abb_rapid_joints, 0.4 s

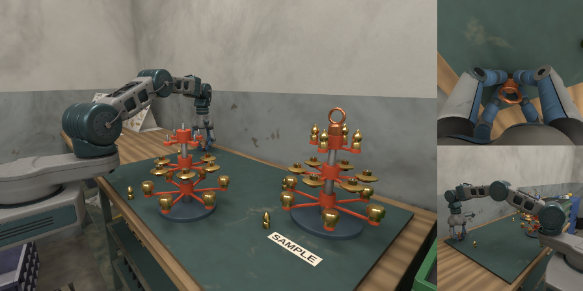R joints 10 -31 60 45 0 76 -89, 718 158 34, -1 0 -100, -34 94 0, 20, tips 0 -19 157, 19 0 157, 0 20 157, -20 0 157. Torso joints 581. Base. Camera 87 -739 339, 61 75 -26, 78 -63 -1
MoveAbsJ [10.2,-31.0,59.7,45.0,0.2,75.6,-89.3], vmax, fine, tool0;
g_MoveTo 20.1;
Set_thumb [0.0,-19.1,156.9];
Set_index [19.3,0.0,156.5];
Set_middle [0.0,19.9,157.4];
Set_ring [-20.0,0.0,157.0];
Set_torso [580.6];
Set_base [0.0,0.0,0.0];

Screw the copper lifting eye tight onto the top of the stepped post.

MoveAbsJ [17.5,-39.5,49.1,55.4,3.4,74.6,-91.5], vmax, fine, tool0;
g_MoveTo 5.4;
Set_thumb [0.0,-2.6,148.2];
Set_index [-5.2,0.0,142.6];
Set_middle [0.0,-6.5,141.9];
Set_ring [4.9,0.0,142.6];
